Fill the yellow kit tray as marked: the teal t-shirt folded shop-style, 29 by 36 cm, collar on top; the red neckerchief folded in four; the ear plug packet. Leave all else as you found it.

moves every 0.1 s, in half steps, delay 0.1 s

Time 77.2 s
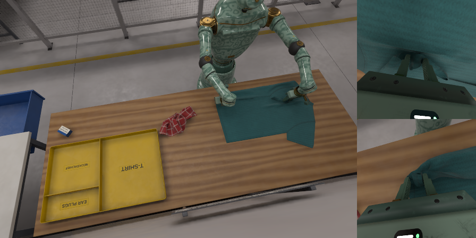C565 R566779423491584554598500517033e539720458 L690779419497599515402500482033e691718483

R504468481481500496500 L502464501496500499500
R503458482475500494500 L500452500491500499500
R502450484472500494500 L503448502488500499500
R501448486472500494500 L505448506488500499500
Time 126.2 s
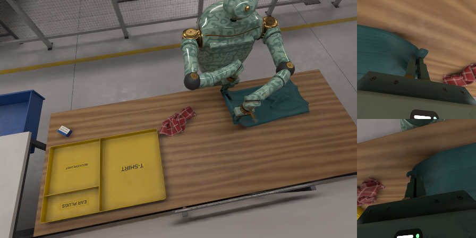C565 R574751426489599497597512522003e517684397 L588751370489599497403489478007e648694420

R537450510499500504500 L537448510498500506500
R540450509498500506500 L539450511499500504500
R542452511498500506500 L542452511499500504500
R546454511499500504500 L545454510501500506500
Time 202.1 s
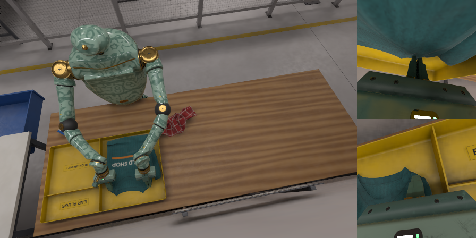C565 R390780269511581442402500482000e334728352 L449778273510581442598500517003e472715369

L490474503
L487478501e499482494
L483484500
L477488501
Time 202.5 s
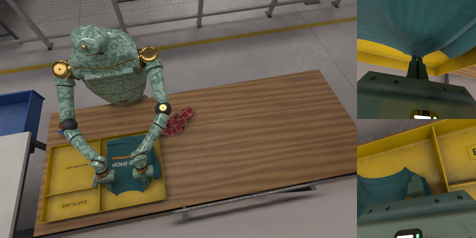C565 R390780269511581442402500482000e334728352 L446773273510581442598500518003e472712368

L473490500
L467492501
L466494500
L468496499
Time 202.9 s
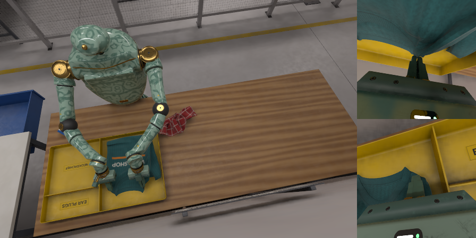C565 R390780269511581442402500482000e334728352 L439772273510581442598500518003e468712367

L478498499
L490500500
hold
hold
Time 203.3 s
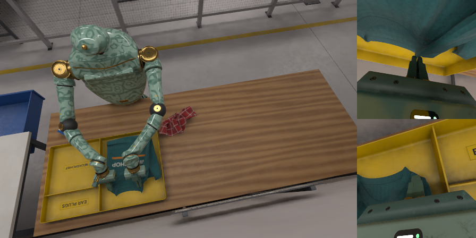C565 R390780269511581442402500482000e334728352 L436772273510581442598500518003e465712367

hold
L510498500
L522498501
L530498500
L533500499
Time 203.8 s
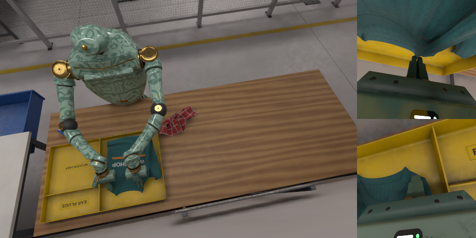C565 R390780269511581442402500482000e334728352 L439771273510581442598500518003e468712367

L534500500
L532500501
L530502502
L528506503
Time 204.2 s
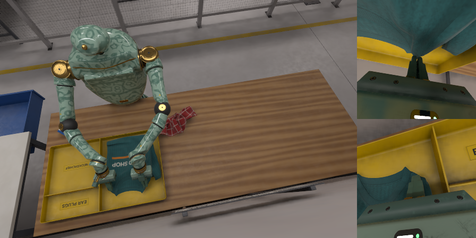C565 R390780269511581442402500482000e334728352 L447772273510581442598500518003e473712368

L522512501
L512514501
L502516501
L493516500
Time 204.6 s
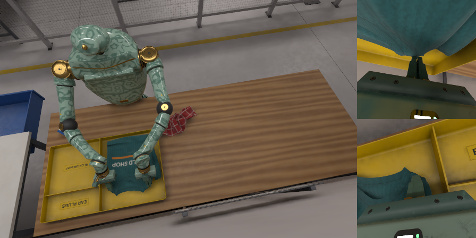C565 R390780269511581442402500482000e334728352 L450774273510581442598500518003e474713369

L486516499
L484514498
L485510497
L487508498
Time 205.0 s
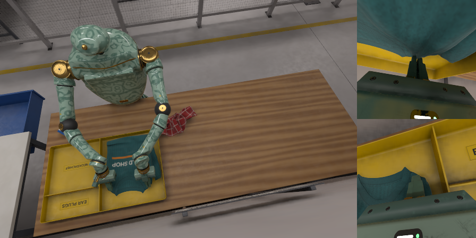C565 R390780269511581442402500482000e334728352 L448778273510581442598500518003e470715369

L488506499
L490504500
hold
hold
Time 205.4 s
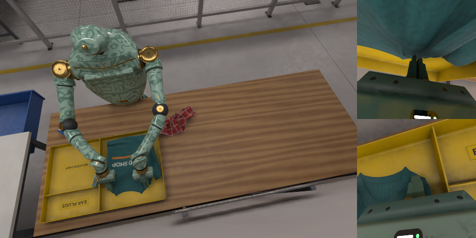C565 R390780269511581442402500482000e334728352 L445779273510581442598500518003e468715368

hold
L497498500500500500510
L496496499500500500513
L494494498
L497490500
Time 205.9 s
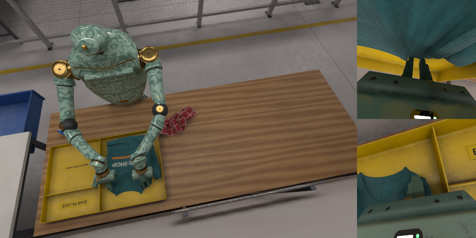C565 R390780269511581442402500482000e334728352 L445779272510581442598500518016e467715368

L500480503
L502470504
L502478504
hold
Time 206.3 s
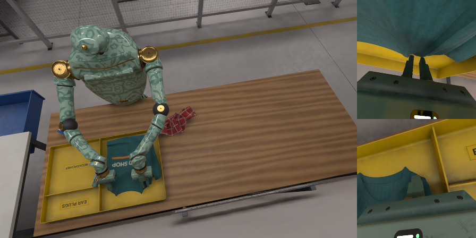C565 R390780269511581442402500482000e334728352 L445774273510581442598500518016e470713368

hold
hold
hold
L508490503500500500496
L517480507500500500492
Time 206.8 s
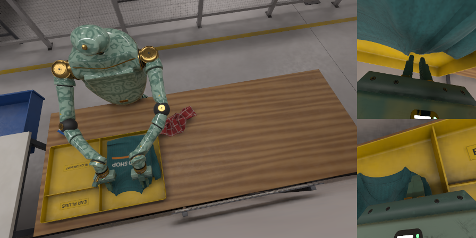C565 R390780269511581442402500482000e334728352 L445774273510581442598500518014e471713368

L525478513
L530482517
L531488518
L534496518500500500494e542492513
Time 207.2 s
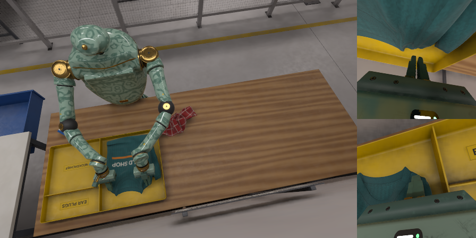C565 R390780269511581442402500482000e334728352 L451770276510581442598500518006e480711371

L537500520
L537502520
L530504517
L521502513
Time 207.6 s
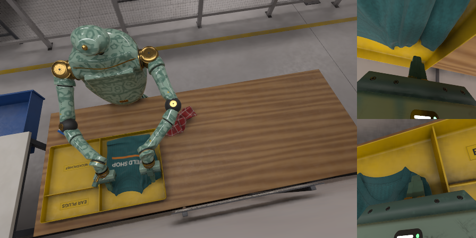C565 R390780269511581442402500482000e334729352 L459770280511581442598500518000e489711374

L510500507
hold
hold
hold
L500506500504500501500
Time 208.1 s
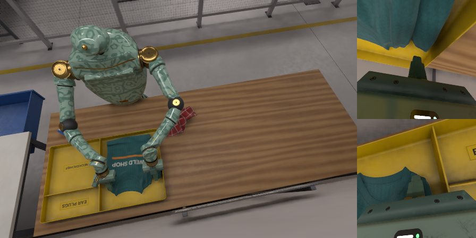C565 R390780269511581442402500482000e334728352 L461770281510581442598500518000e490711375

L500514500506500502500
L498520499506500502500
L497522500509500501500
L499522502509500501500
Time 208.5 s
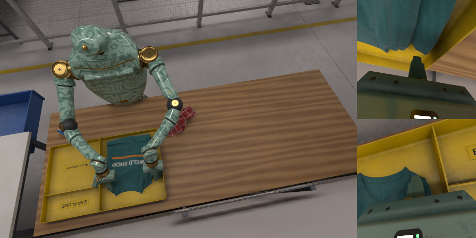C565 R390780269511581442402500482000e334729352 L460774281509583446598500518000e487712374

L499520502506500502500
L500516500
L500514500
L499512502
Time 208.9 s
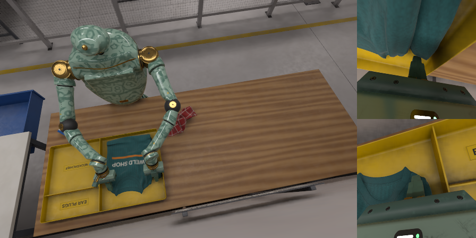C565 R390780269511581442402500482000e334728352 L460778281509586449598501518000e485714373

L500508500501500498500
L500506500
R500504500 L502506501500500500500
hold
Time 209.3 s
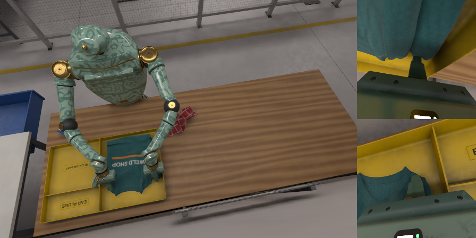C565 R390780269511581442402500482000e334728352 L460779281509586449598500518000e484714373

hold
L499504502
L497504500
L496502499
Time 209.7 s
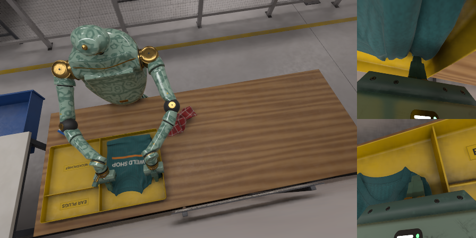C565 R390780269511581442402500482000e334728352 L460779281509585449598500518000e484714373

L491502499
L488502499
L488502499
L487502498
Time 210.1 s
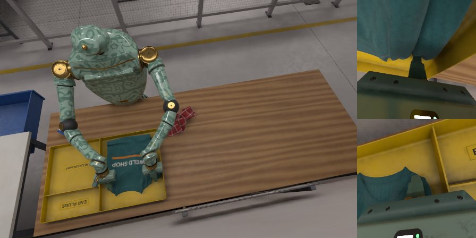C565 R390780269511581442402500482000e334728352 L458779281509586449598500518000e483714372

L484502498
L483502500
L483502500
L481502499
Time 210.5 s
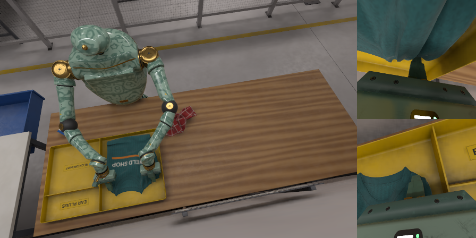C565 R390780269511581442402500482000e334728352 L455779281509586449598500518000e481714372

L481502499
L484502498
L488502499
hold
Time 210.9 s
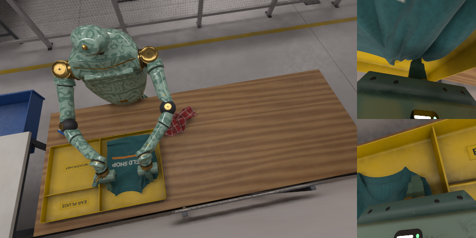C565 R390780269511581442402500482000e334728352 L451779280509586449598500518000e478715371

hold
hold
L496502499
L490502500
L486502499
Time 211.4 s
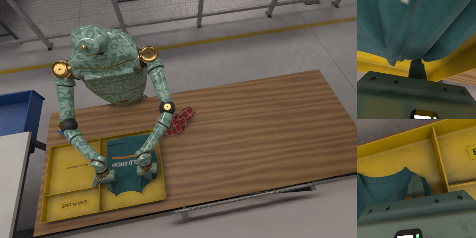C565 R390780269511581442402500482000e334728352 L450779280509586449598500518000e478715371

L484502498
L484502498
L482502497
L482502497
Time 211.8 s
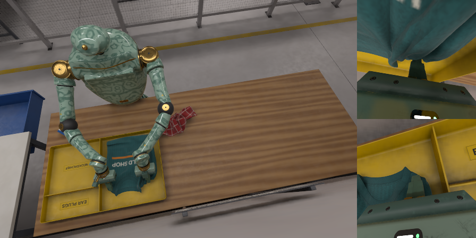C565 R390780269511581442402500482000e334728352 L447779280509586449598500518000e475715370

L484502498
L484502498
L482502497
L482502497
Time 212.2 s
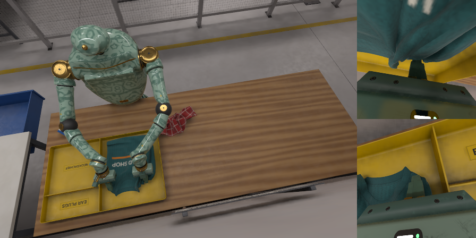C565 R390780269511581442402500482000e334728352 L444779279509586449598500518000e472715369

L484502498
L486502499
L491502499
L496502499
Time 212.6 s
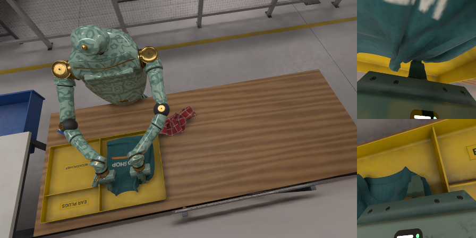C565 R390780269511581442402500482000e334728352 L441779279509585449598500518000e470715368

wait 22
L500500500
L502498501
L503492502
L504486501
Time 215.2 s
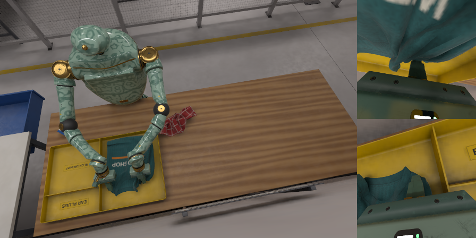C565 R390780269511581442402500482000e334729352 L441779279509586449598500517000e470715368

L504482498
L501480498500500500510
L501476496496500499500
L500474493494500498508
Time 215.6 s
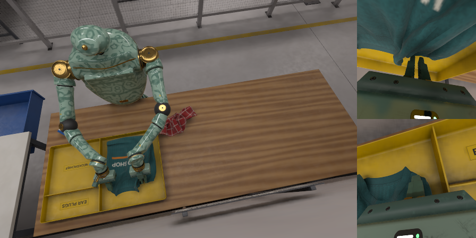C565 R390780269511581442402500482000e334728352 L442774278509585448598500518010e472713368

L500468490491500499500e506482495
L499464484491500499504
L499470487493500500500
L499480492496500499500
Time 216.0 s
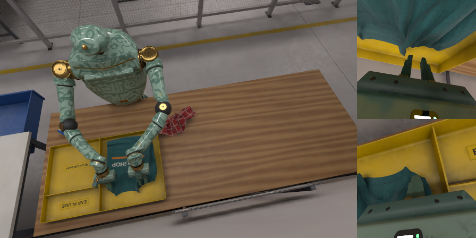C565 R390780269511581442402500482000e334728352 L441767275510582443598500518022e473709368

L499488494
hold
hold
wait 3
L500502500
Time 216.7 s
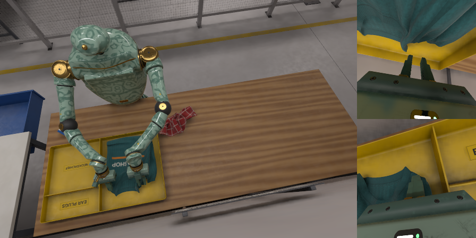C565 R390780269511581442402500482000e334728352 L441766275510581442598500518022e473709367

hold
hold
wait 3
L508508503502500501495
L514516505504500501487
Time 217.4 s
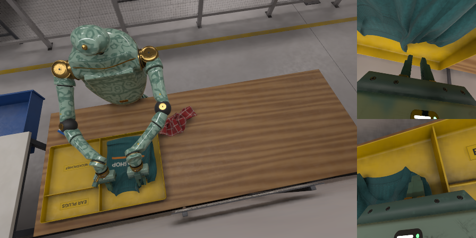C565 R390780269511581442402500482000e334728352 L441766275510581442598500518022e473709368

L518524506507500500500
L518526506509500501493
L515526506509500501500
L511526505506500502500
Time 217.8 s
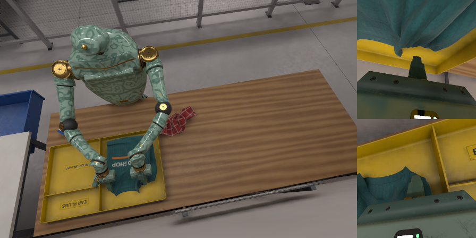C565 R390780269511581442402500482000e334728352 L445772276509584447598500518000e473711368

L506524505
L504522505
L502520504
L502516501
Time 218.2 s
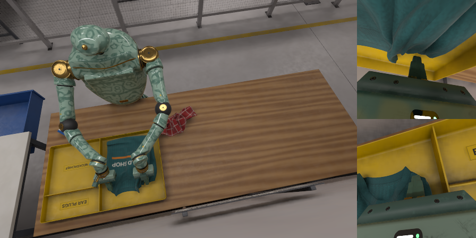C565 R390780269511581442402500482000e334728352 L447777277509585449598500518000e472714369

L500512500
L500510500
L500508500
hold
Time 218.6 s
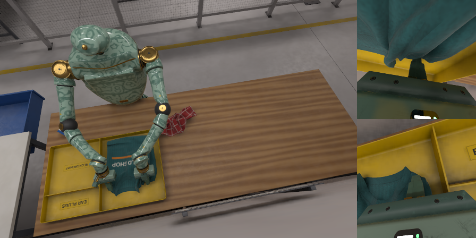C565 R390780269511581442402500482000e334728352 L447779277509585449598500518000e472714369

L500508500503500500500
hold
hold
hold
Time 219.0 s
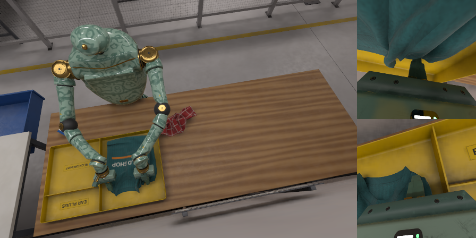C565 R390780269511581442402500482000e334728352 L447779277509586449598500518000e471714369

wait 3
L499506502
L497504500
L493504500
L488504499
L488504499
L488504499
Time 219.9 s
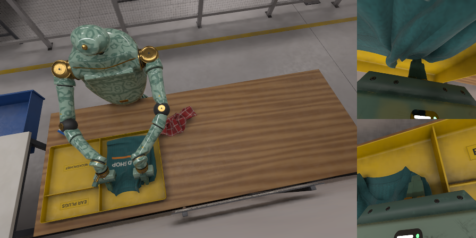C565 R390780269511581442402500482000e334728352 L445779277509586449598500518000e469714368

L486504499
L481504499
L481504499
L481504499
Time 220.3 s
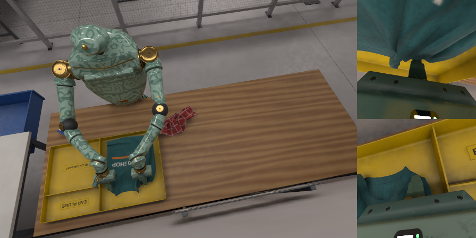C565 R390780269511581442402500482000e334728352 L442779276509586449598500518000e467714368

L478504499
L478504499
L483504500
L486504499
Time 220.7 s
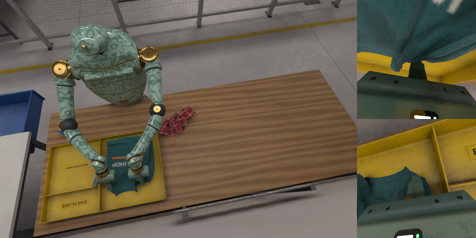C565 R390780269511581442402500482000e334728352 L438779276509586449598500518000e463714367

hold
hold
L499504502
hold
hold
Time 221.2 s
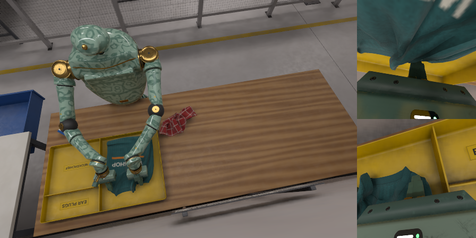C565 R390780269511581442402500482000e334728352 L437779276509586449598500518000e462714367

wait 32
L499502502
L499498502
L500494500
L501488498
L501482498
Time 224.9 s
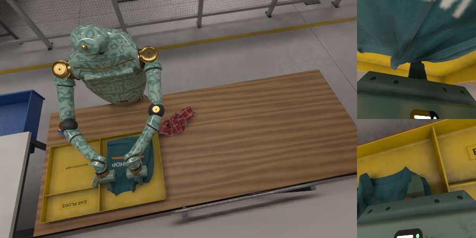C565 R390780269511581442402500482000e334728352 L437778276509586449598500518000e463714367

L501478498497500500514
L504476498496500499500
L505474496494500498513
L506468495491500499500
